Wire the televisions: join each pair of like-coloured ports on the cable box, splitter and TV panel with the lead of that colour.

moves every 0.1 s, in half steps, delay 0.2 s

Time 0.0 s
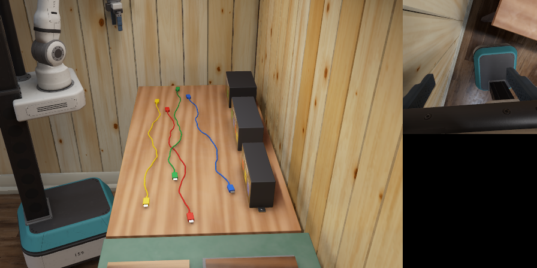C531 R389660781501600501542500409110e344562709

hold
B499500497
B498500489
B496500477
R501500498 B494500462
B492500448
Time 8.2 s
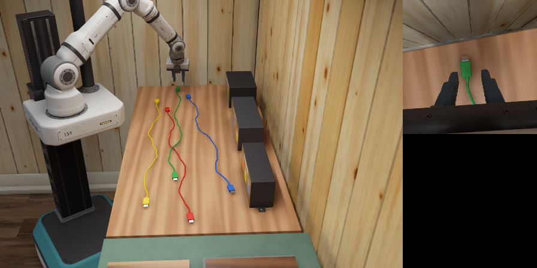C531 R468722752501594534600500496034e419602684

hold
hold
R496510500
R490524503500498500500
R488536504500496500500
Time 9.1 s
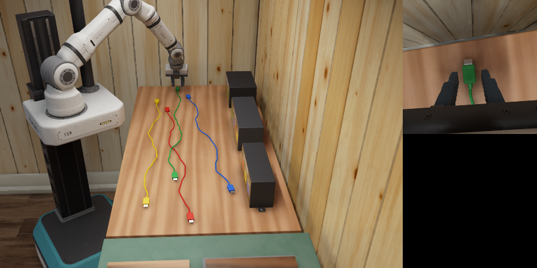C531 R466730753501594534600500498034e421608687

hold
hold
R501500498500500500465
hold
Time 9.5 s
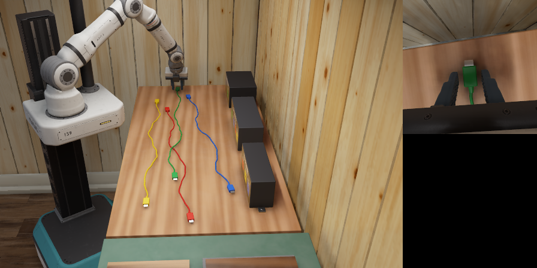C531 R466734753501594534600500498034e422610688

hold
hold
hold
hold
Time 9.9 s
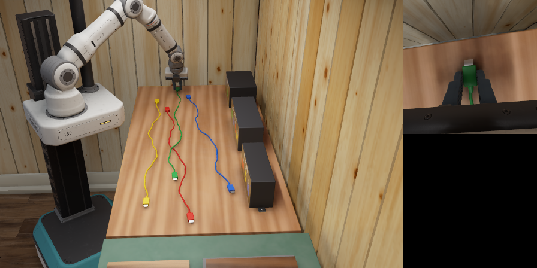C531 R466734753501594534600500498020e422610688

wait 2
R500484500
R500464500500504500500
R508436495500520500500
R518418488500538500500
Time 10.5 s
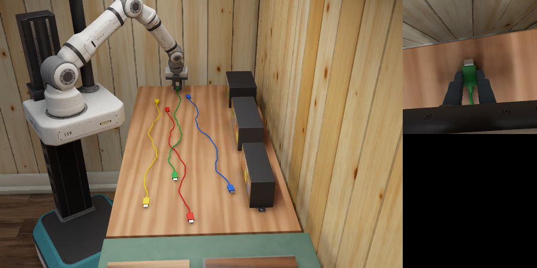C531 R466732753501594534600500498019e421609688

R536422473500552500500
R552438460500560500500
R565462448500564500500
R573484438500564500500
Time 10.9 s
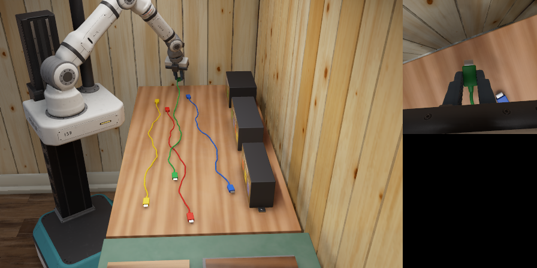C531 R470717750510594533596500473019e417599682

R576502437500564500500
R576510437500564500500
R574518437500564500500
R572526436498564499500
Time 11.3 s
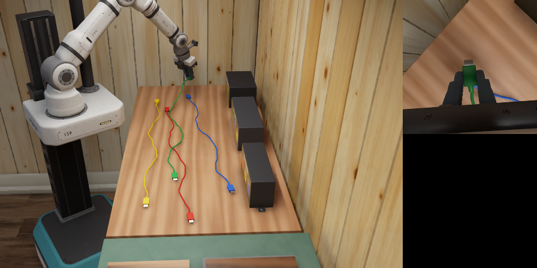C531 R485712737523594526573501431019e419596677

R571530440498566499500
R570534446500564500500
R570532459501552498500
R566526474501538498500
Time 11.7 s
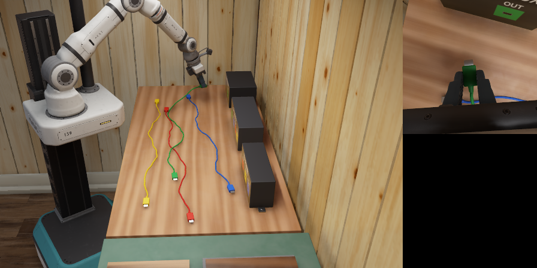C531 R501718723532594511532500405019e426602675

R550516487500522500500
R531508497
R515502499
hold
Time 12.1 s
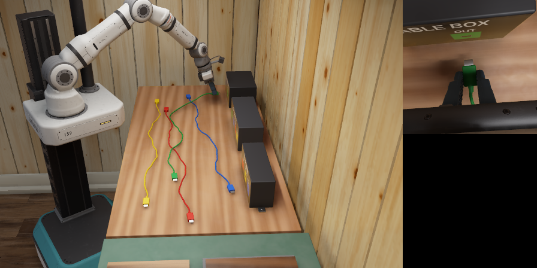C531 R515723717534594502503501400019e434612675

hold
hold
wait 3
R507498505498500499500
R514498508497500501500
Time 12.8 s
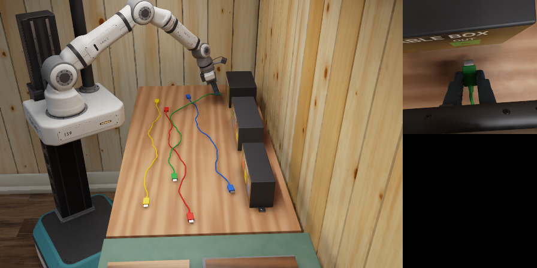C531 R517724716534594502503501400019e435613675

R510500506
hold
hold
hold
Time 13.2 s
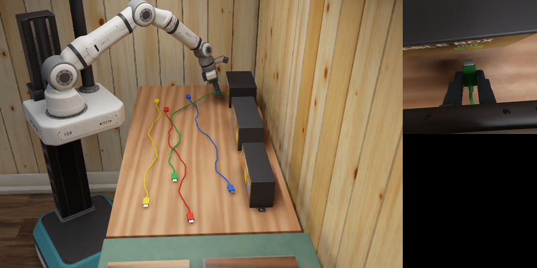C531 R519724718534594501503500400019e435615675

hold
R511500498
R522500498
R525502497
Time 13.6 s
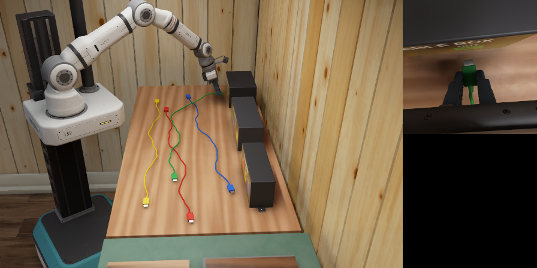C531 R519723718534594501503500400019e435615675

R522500500
R519498501
R521500502
R525500501
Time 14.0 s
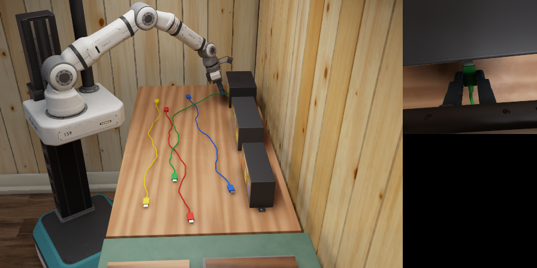C531 R524724717534594501503500400019e438619675

R525500501
R527500502
R525500501
R513500501
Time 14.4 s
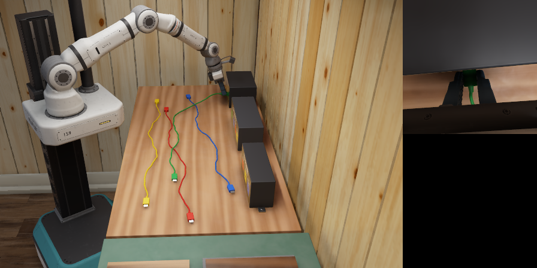C531 R525724717532595500503499400020e439622675

R498498499
R496498500
hold
hold
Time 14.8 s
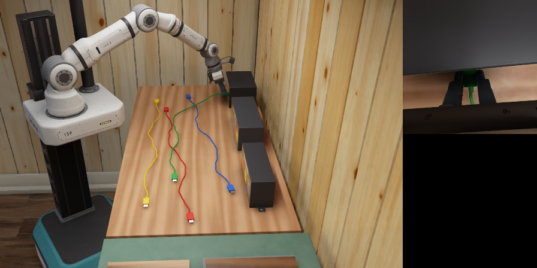C531 R525724717534594501503500400019e439620675

R502498501
R508498501
R519498501
R530498501
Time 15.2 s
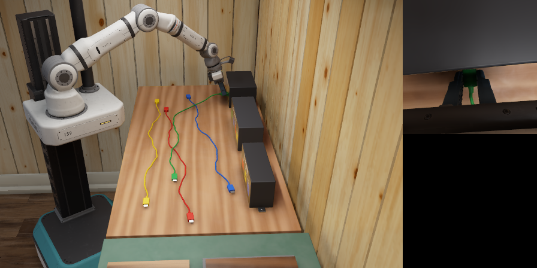C531 R525724717534594500503499400019e439620675

R532498502
hold
hold
hold
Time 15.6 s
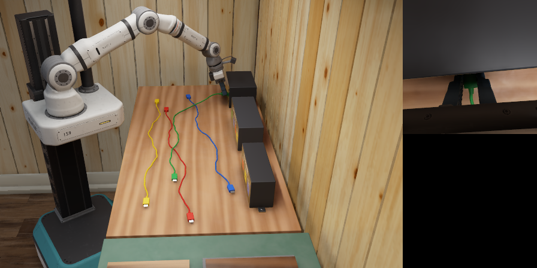C531 R526724717531595500503499400020e440623675

R514498501
R504498500
R502498501
R502498501501500496515
hold
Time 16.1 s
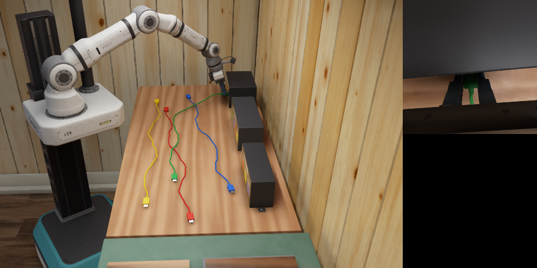C531 R526724717532595500503499400019e439621675

hold
hold
hold
hold
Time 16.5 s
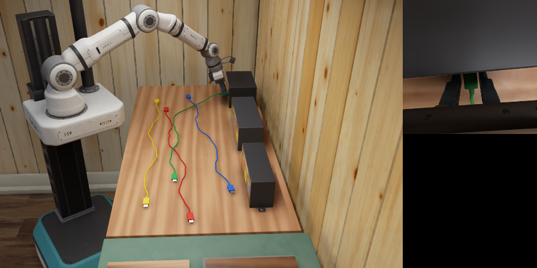C531 R526724717534594501503500400031e439621675

R500496500
R496480499
R488462493500502500500
R472444468500506500500
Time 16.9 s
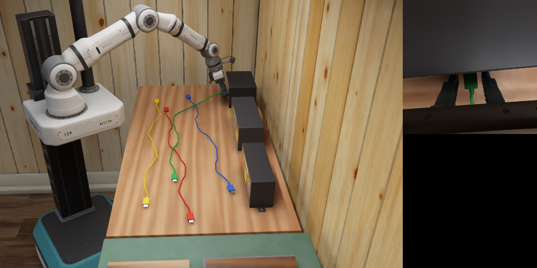C531 R526723717534594501503500400034e439621675

R461438435500514500500
R459454400500524500500
R460482382499532502500
R461500373499536502500
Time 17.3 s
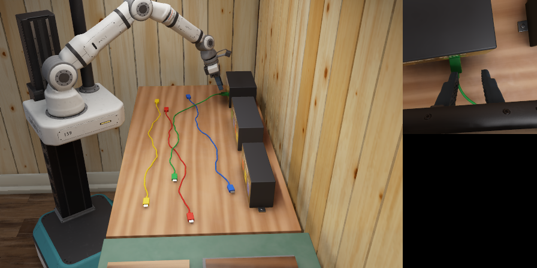C531 R520711707534594499496500400034e434608670

R462502371498538499500
R460502371498540499500
R461502373499540502500
R461502373499538502500
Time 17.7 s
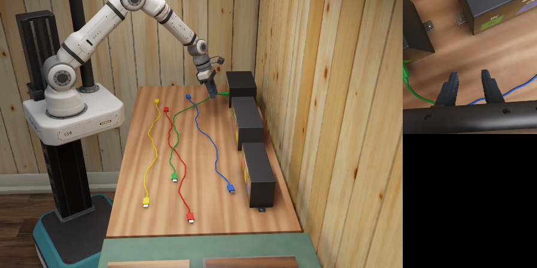C531 R511711680533594489469500405034e430595659

R462502371498538499500
R459502373498540499500
R461502375500540500500
R461502373499538502500
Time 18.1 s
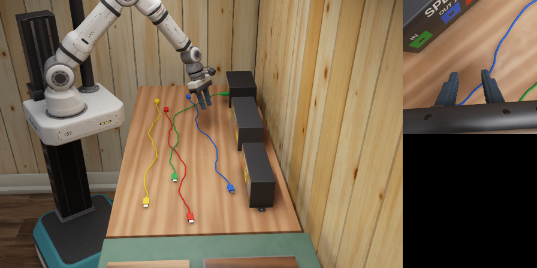C531 R502711652528594480442500418034e427588647

R461502373499538502500
R461502375498538499500
R461502375498538499500
R461502375499538502500
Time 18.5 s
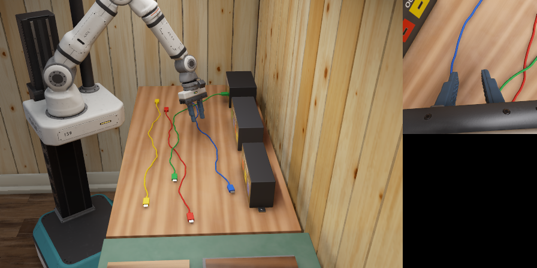C531 R493712624521594474421500438034e425584635

R461502375499540502500
R461502375498540499500
R461502375498538499500
R460508377500536500500
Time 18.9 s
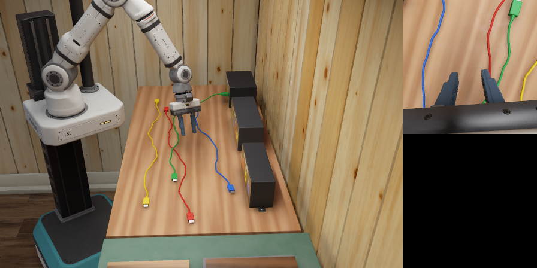C531 R483713593511594468405500468034e423582618

R461518380500534500500
R465532396497526501500
R474542417497516501500
R484538447
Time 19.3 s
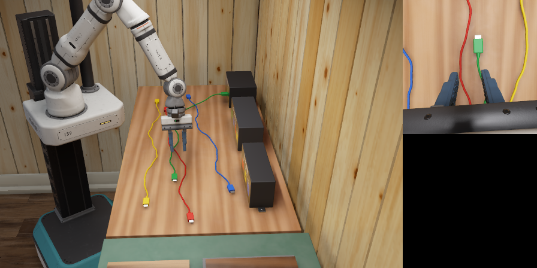C531 R475716570504594467400501490034e423583607

R490528470
R495514490
hold
hold
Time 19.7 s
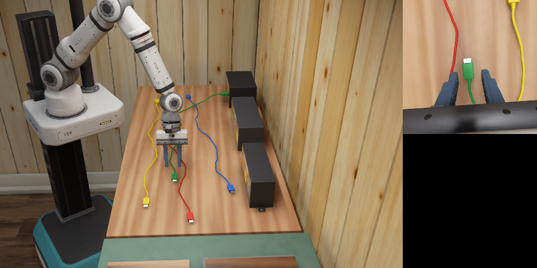C531 R471723559502594466400500495034e426589598

hold
R503510499
R503524497
R506538496
R506542496500498500500
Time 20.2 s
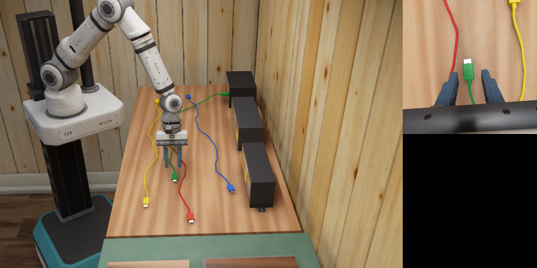C531 R471724559502594466400500495034e427590598

R503536499
R500524500
R499510502
hold
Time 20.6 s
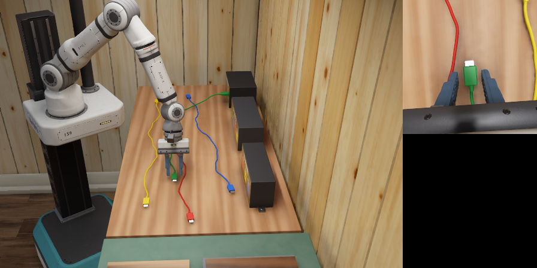C531 R472733559502594466400500494034e431596595

R500500500
R500500500500500500465
hold
hold
R500500500
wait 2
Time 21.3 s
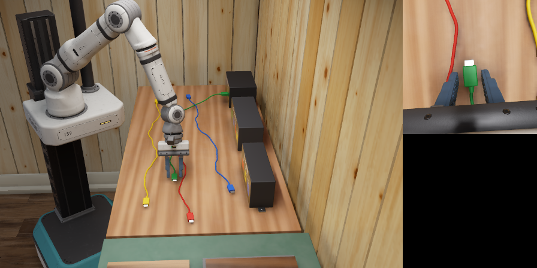C531 R472734559502594466400500494034e432597595

hold
hold
hold
hold
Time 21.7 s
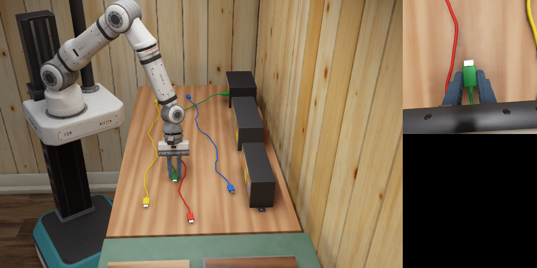C531 R472734559502594466400500494020e432597595

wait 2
R500480500
R501456503500498500500
R507426520500488500500
R515408544500476500500
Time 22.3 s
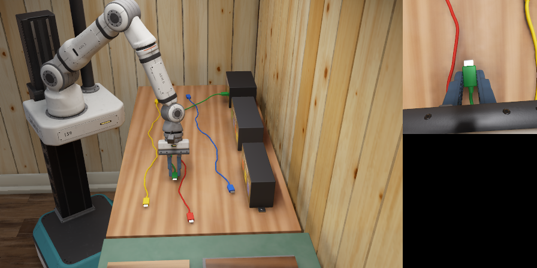C531 R473731559502594466400500493019e431596595

R529418576500464500500
R537442603502454501500
R545468616502450501500
R545486621500448500500
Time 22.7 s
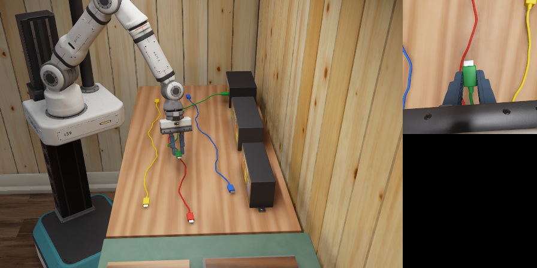C531 R477714571510594467404500472019e423584604

R546498625500448500500
R546504625502450501500
R546504625502450501500
R546504625503450499500
